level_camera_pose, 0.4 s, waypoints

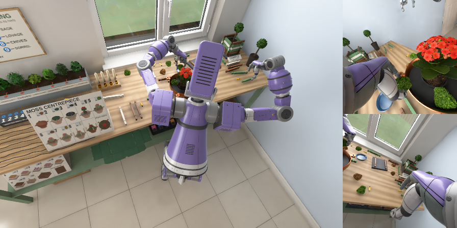R 614 815 866, 0 100 0, -5 0 100, 43, tips 15 7 125, 15 86 125, 7 43 75, -10 40 66. L 162 969 1063, 2 97 -24, -99 -1 -11, 21, tips 15 -21 124, 15 -71 125, 6 -44 66, -10 -41 59. Base. Camera 1947, 8 84 53, 100 -9 0
R654704466500600500495500600043t500500500i500500500m500500500r500500500 L540742516502597476401499489021t500500500i500500500m500500500r500500500 B500500500

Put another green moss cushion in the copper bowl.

R654704467500600500495500600043i500501500 L545742512502597477401500490006t500496499i500504499
